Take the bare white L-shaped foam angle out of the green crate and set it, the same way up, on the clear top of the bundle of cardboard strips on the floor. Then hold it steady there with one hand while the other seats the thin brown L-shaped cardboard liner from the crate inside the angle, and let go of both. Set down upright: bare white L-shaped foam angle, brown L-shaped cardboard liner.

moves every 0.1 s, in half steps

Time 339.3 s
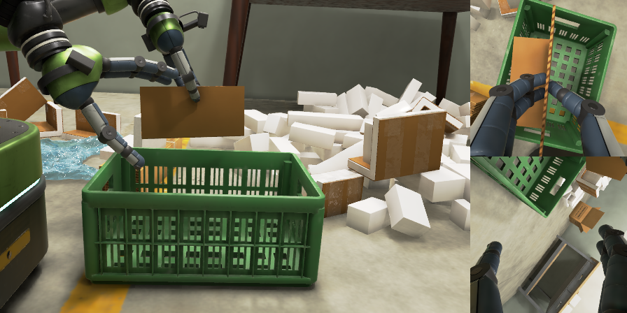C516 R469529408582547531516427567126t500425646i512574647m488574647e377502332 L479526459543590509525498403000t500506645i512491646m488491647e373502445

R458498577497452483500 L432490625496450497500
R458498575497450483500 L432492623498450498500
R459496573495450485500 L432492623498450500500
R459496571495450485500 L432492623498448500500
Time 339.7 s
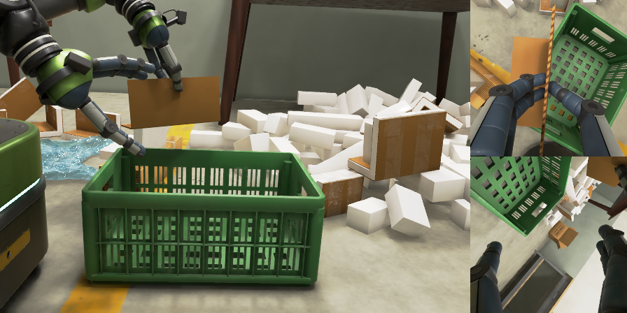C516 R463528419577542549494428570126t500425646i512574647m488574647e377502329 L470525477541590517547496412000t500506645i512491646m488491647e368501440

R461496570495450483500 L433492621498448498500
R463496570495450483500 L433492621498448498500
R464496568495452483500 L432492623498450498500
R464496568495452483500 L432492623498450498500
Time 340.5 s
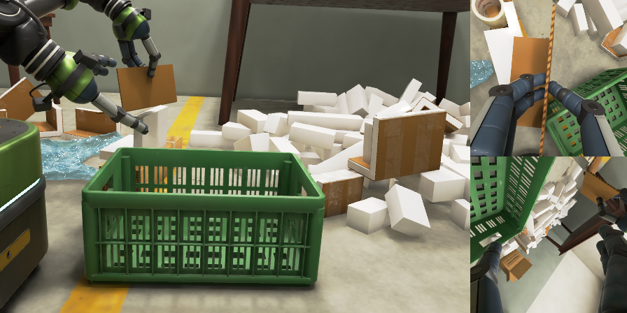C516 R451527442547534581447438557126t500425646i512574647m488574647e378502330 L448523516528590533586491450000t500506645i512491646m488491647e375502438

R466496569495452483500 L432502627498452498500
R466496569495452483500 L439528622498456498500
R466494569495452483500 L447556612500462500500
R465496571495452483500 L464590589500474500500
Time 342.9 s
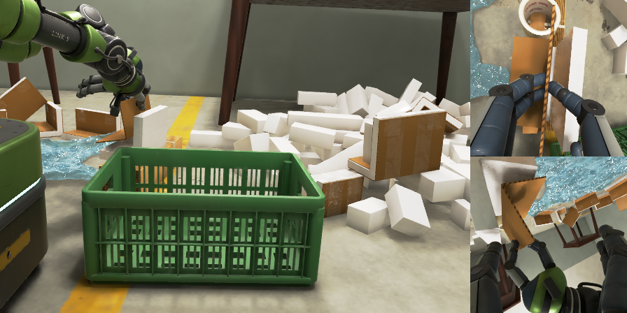C516 R426540519456545578410471466126t500425646i512574647m488574647e404479394 L434546548517590540598489483000t500506645i512491646m488491647e380503447

hold
R500510498 L500498498
R502522498500502498500 L503498495
R502532498 L505502495
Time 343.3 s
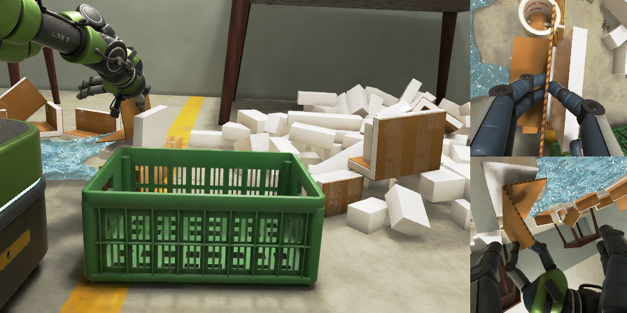C516 R426541519456545578410471466126t500425646i512574647m488574647e405478395 L434546548517590540598489483000t500506645i512491646m488491647e380503447

R500534498 L507506495
R500524498 L511510496
L513512496
R497514495 L513514496
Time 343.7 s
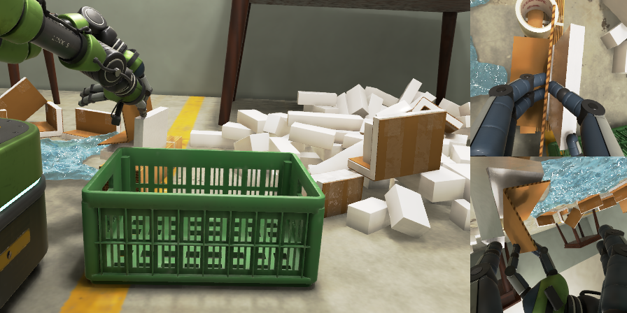C516 R427545519458544579409474467126t500425646i512574647m488574647e406476398 L436548547517590540598489483000t500506645i512491646m488491647e380502447

L513514498
L511514498
L509514498
hold
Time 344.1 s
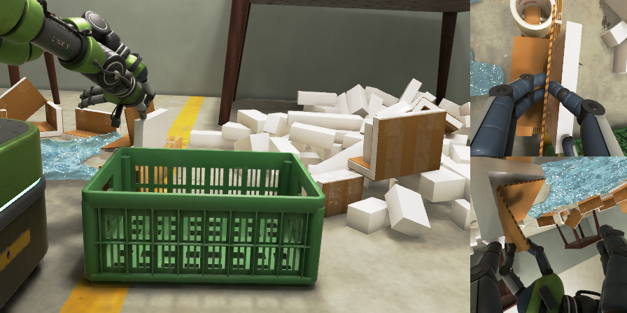C516 R427546519458544579409474467126t500425646i512574647m488574647e406475399 L438550547517590540598489483000t500506645i512491646m488491647e380503448

hold
hold
Rt500499500
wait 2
L500496500t500494498i500506498m500506498
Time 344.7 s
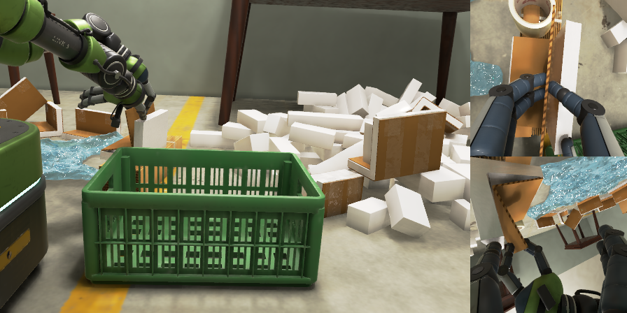C516 R426546519458545579410473467126t500424646i512574647m488574647e406475399 L438551547517590540598489483000t500506645i512491646m488491647e380503447

L500494500t500499500i500501500m500501500
Rt500501500 L500492500t500501500i500498500m500499500
L502492500t500503500i500497500m500497500
L502492498t500504499i500496499m500496499
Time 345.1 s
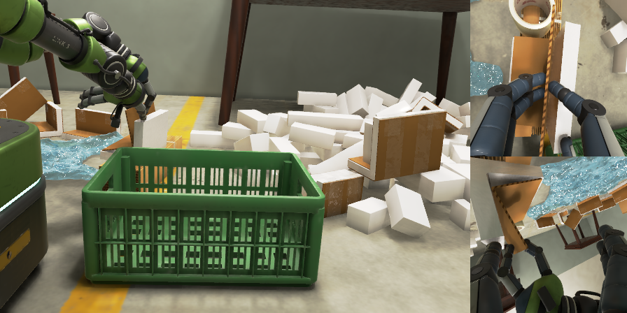C516 R426546519458545579410472467126t500424645i512574647m488574647e406475399 L438550547517590540598489483001t500508646i512489647m488490647e380503448

L504492499t500510499i500493499m500493499
L507492497t500517500i500485501m500485500
L509494498t500519500i500482501m500483500
L513492498501500506500i500489500m500488500
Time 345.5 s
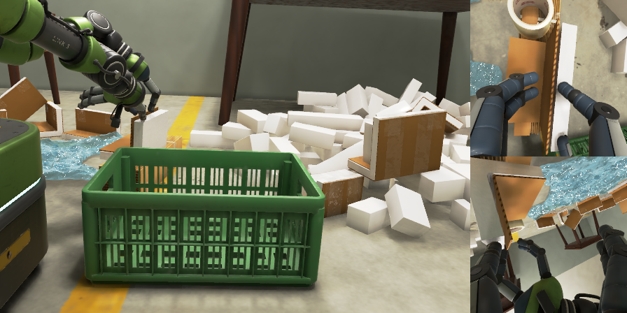C516 R426546519457545579410472467126t500425645i512574647m488574647e406475399 L439549547517590540598489483026t500521646i512478646m488479647e380503448

L519492498502502511500i500495500
L525490497503502515500
L527490495502500519500
L527488497502500519500
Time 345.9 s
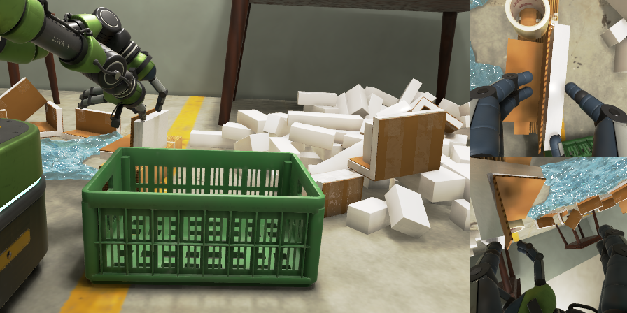C516 R426546519458545579410472467126t500425645i512574647m488574647e406475399 L443548546510591541598497482044t500531645i512470647m488470647e381502450

L525488497503500517500
L519492498
hold
L504496499502500502500
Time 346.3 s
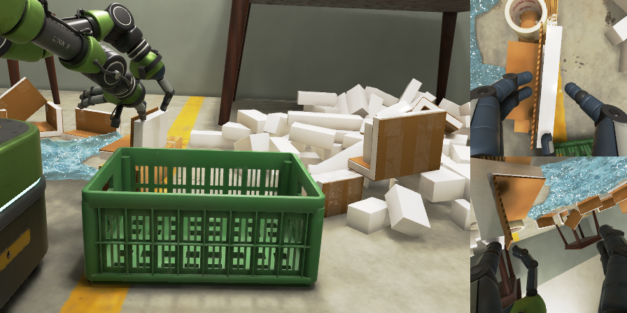C516 R426546519458545579410472467126t500425645i512574647m488574647e406475399 L446547546504591541598504482044t500531645i512470647m488470647e383502452

Rt500501500
hold
hold
L498520500502500502500t500496500i500504500m500504500
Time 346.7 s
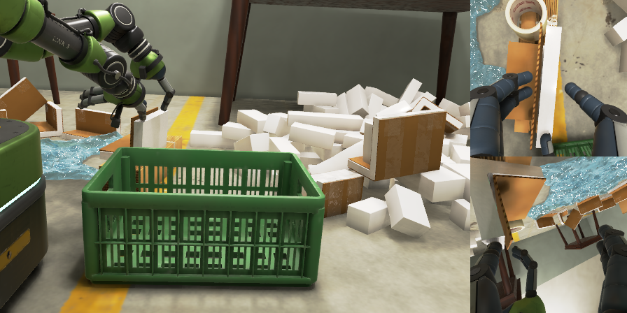C516 R426546519457545579410472467126t500425645i512574647m488574647e406475399 L446547546503591542598505482044t500531645i512470647m488470647e383502452

L494542501503500505500t500490500i500505500m500505500
L492564500t500495500i500505500m500505500
L494570501t500495500i500505500m500505500
L496560499t500497500i500505500m500505500
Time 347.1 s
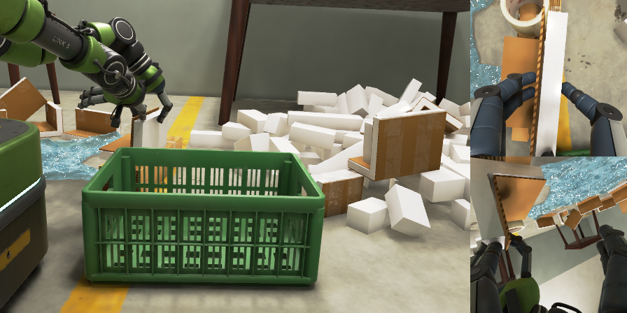C516 R426546519457545579410472467126t500425645i512574647m488574647e406475399 L445557546501590543598507483030t500524645i512477647m488477647e383502452

L500542498t500499500i500501500m500501500
Rt500499500 L500522498500500500500t500497499i500502499m500502499
Lt500493497i500504498m500504498
Lt500492497i500506498m500506498
